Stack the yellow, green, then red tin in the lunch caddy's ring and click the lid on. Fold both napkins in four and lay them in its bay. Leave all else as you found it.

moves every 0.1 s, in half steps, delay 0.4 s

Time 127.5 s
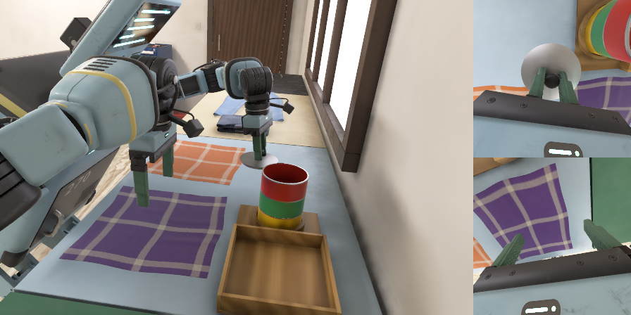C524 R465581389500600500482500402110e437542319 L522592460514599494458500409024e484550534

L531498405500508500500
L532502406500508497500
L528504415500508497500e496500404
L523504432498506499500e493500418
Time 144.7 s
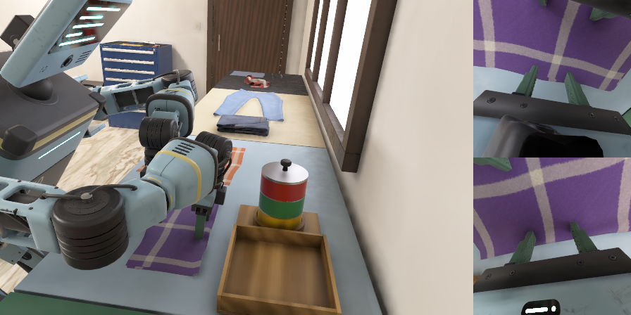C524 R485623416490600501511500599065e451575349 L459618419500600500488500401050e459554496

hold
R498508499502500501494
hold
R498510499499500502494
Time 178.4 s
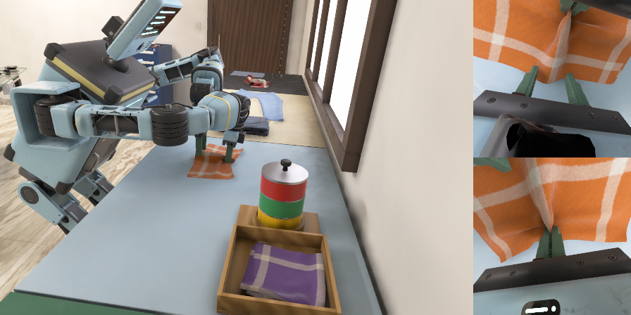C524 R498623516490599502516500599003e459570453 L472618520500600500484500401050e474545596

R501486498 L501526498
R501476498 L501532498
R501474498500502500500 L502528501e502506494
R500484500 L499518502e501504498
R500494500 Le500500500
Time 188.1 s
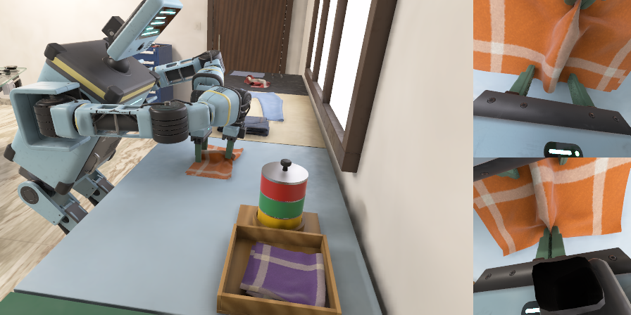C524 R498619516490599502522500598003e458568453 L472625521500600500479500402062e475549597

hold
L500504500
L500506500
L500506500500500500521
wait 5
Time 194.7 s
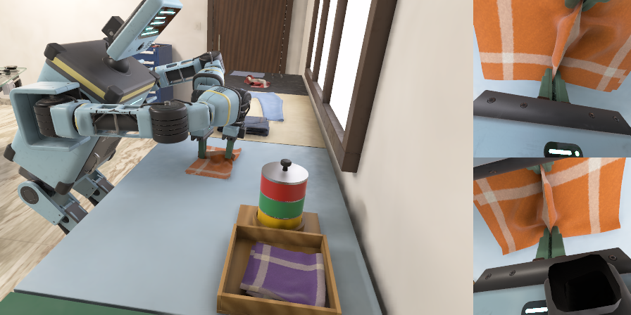C524 R498619516490599502522500598003e458568453 L473625523501600500473500404003e475550598

R501478498500500503500 L500472500500500503500
R501452498502502504500 L500436500502500504500
R500434500502502504500 L499410502504500505500
R500426500502502507500 L497400500504500505500e483454502
R503422500502502507500 L498400499504500505500e481452498
R500422497502504507500 L500406500504504505500e482458496
R493430487502518504500 L499422502504518505500
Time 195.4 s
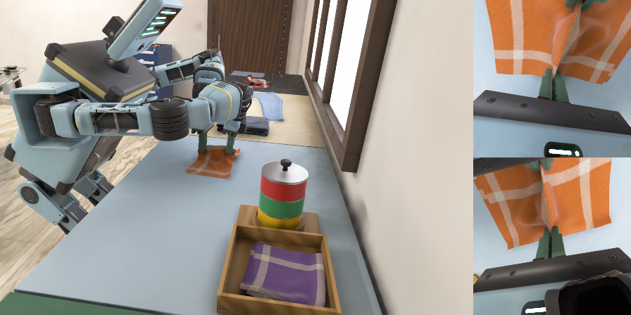C524 R498612516488599503523500597003e458565453 L473616523499600501473500404003e474547599

R490438474502536504500 L499436504504534505500
R485446463504546505500e484472452 L500446500504544505500
R481452460504546505500 L500454497504546505500
R475466458504546505500 L498466493505544504500
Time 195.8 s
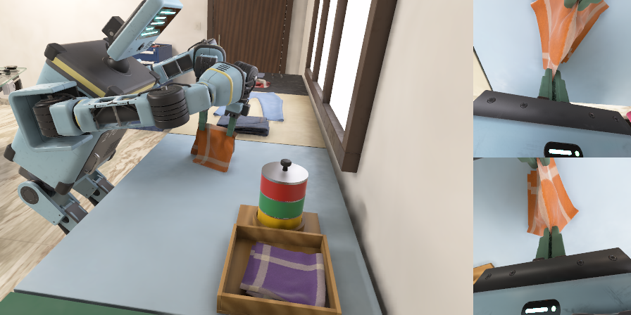C524 R498595515483598506526499597003e458558456 L473595523495600503471501404003e471538599

R472478458504546505500 L497478488505544504500
R470488454504546505500 L498488483506546502500e500498464
R467492451505546504500 L499494479506546502500e498498463
R464494452505548504500e459498422 L498496476504546501500e499500462
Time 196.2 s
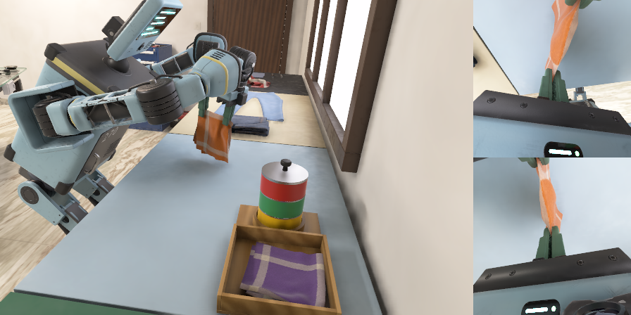C524 R494583507484598514556498583003e455552447 L473583523493599508442502419003e470535597

R463494453505548504500e455498424 L497496475504544501500
R463494453506546502500e452502428 L498496473504544501500
R462496455506546502500e450500434 L501496470506546502500
R462496458506546502500 L502496468507546501500
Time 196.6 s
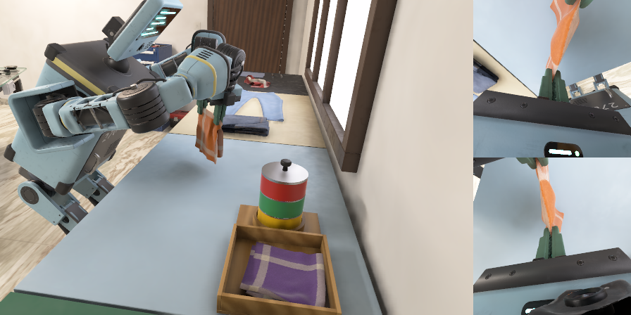C524 R487581497487597522582497558003e449552431 L472581519494599514418503443003e470535590

R464496462504542501500 L499498472506540499500
R477498477503526500500 L501500483503524500500
hold
R502500501 L502500501
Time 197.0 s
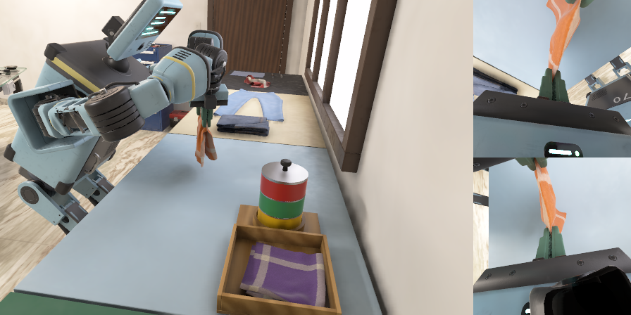C524 R479580487495595530597497525003e438552415 L472580513499598519403504475003e469536581

hold
hold
B500499500
B501497499
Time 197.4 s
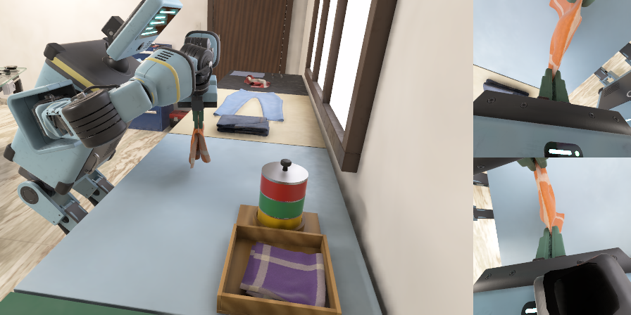C524 R475579483500595532600496509003e431552407 L472580510502598521401504490003e468536575

B503493497
B505488495
B506485494
B508481493
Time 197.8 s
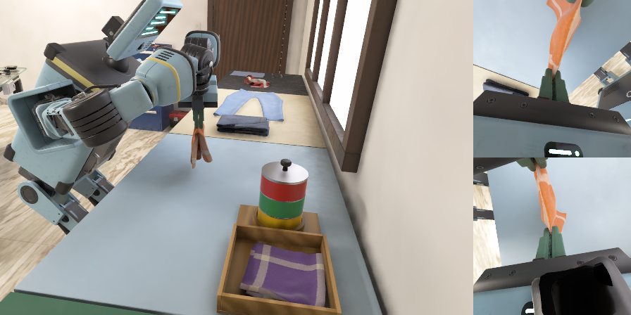C524 R475579483500595532599496509003e431552407 L472579509502598521401504490003e468536575

B509478491
B510475490
B511473489
B512470488
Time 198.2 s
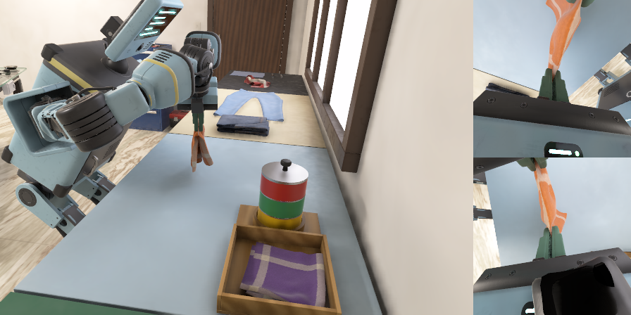C524 R475579476501595532600496508003e431552402 L473580502502598521400504491003e470536569

B513467487
B513465486
B514464485
B515463485
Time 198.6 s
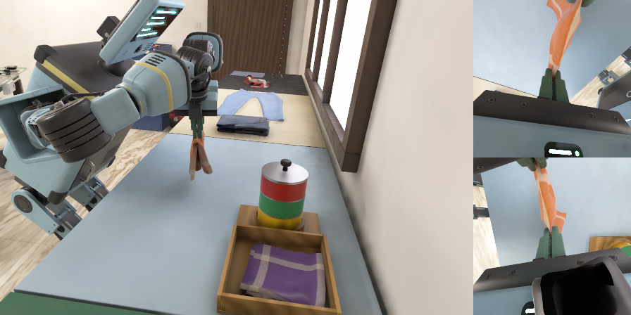C524 R476579461502595532600496505003e429552389 L475579487503598521400504494003e474536555

B515462485
B515462485
B515462484
B515462484
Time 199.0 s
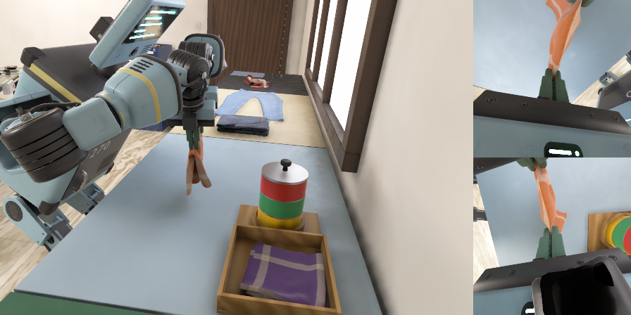C524 R477579439503595532600496500003e427552370 L476579466504598521400504499003e478536534

B515463485
B514464486
B514465486
B513467487
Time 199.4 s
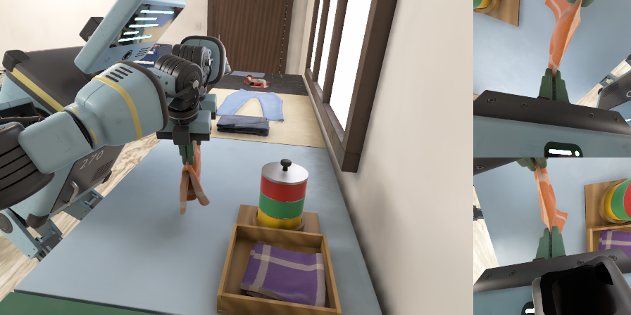C524 R476579417505595532600496496003e423552350 L477579443505598521400504503003e482536511

B512470488
B511473489
B510475490
B509478491
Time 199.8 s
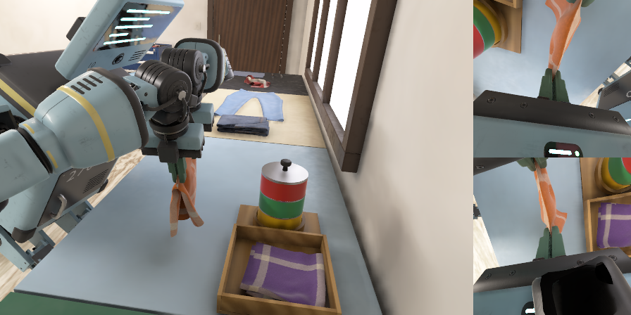C524 R474579395506595531600496491003e418552331 L476579421506598521400504508003e485536489

B508481492
B506485494
B504489495
B503493497
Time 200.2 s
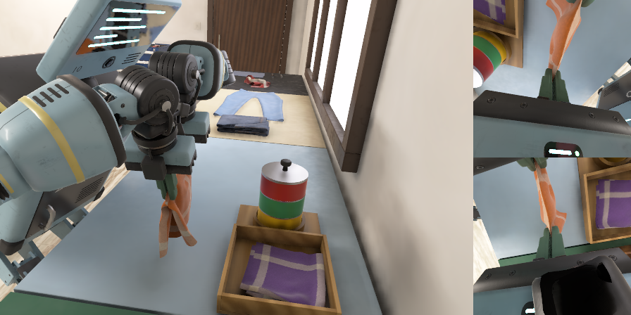C524 R473579379507595531599496488003e414552316 L476580406507598520401504511003e486536472

B502496499
hold
hold
hold
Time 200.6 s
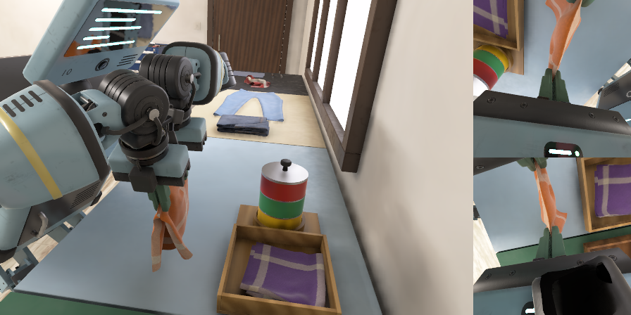C524 R472580371508595531599496486003e412552308 L475580397507598520401504513003e487536462

hold
hold
hold
hold
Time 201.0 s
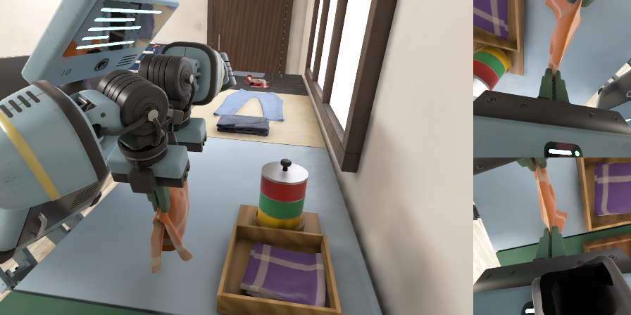C524 R472580370508595531599497486003e412552307 L475580397507598520401504513003e487536461

hold
hold
hold
R524518496500500497500 L522518497500500497500e498492503
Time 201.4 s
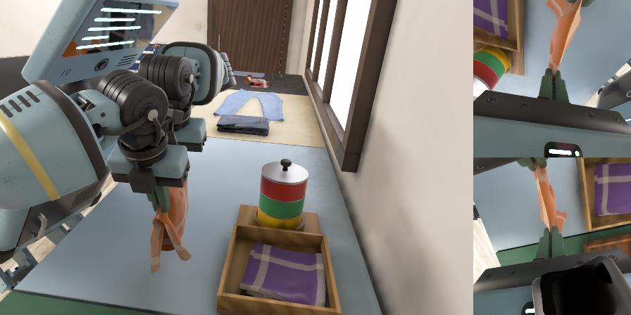C524 R472579371508595531599496486003e412552307 L475580397507598520401504513003e487536461

R548536494 L548536494499500494500e501496506
R565548492501500496500 L566546490499500494500e509516502
R573550491499500494500 L574550489499500492500e511524499
R580542489499500492500 L579542490499502489500
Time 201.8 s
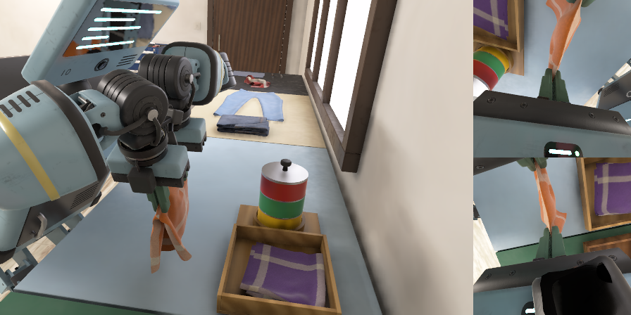C524 R472580370508595531599496486003e412552307 L475580396507598520401505513003e487536461

R584530489497502490500 L584530489499502489500
R589520490499502489500 L589520490497502488500
R591512490500502490500e543502536 L591512490498502486500e499508489
R591510490500502490500 L591510490498500486500
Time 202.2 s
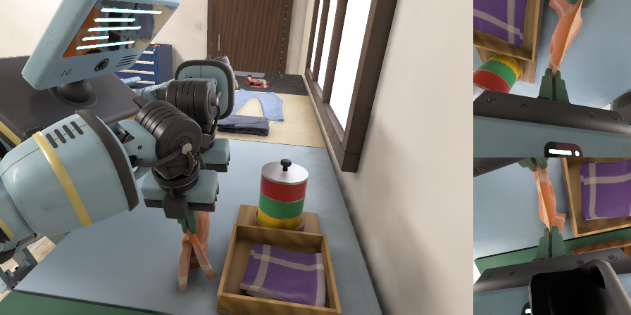C524 R485589369510595531599494487003e418557309 L488589395511597520401509513003e488539461

R590512489497502488500 L590514489498500486500
R590522489497504488500 L589524490498502483500
R589528490498504486500 L586532491498502483500
R583540491499502484500 L581542490498502480500
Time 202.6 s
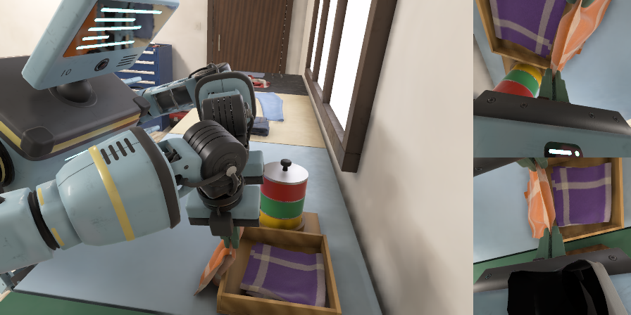C524 R506594366517594530598487486003e427559316 L510594392521596519403519514003e489543460

R576548491499502484500e532524537 L573550491499502479500
R562556492498502486500e521524529 L559556493499502482500
R548558494499504489500 L548560494498502486500
R535554497499502492500 L535556494497502490500
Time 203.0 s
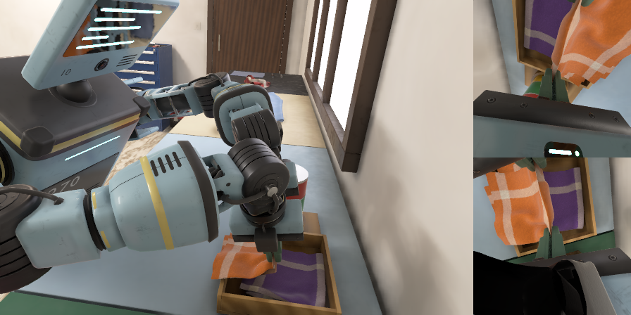C524 R525599364526592529596478485003e437562326 L529600390532593517406530514003e489548456

R525550497499500494515 L524552496498502493515
R514526498 L514528498
R508504499 L506506499
R506494499 L503494500
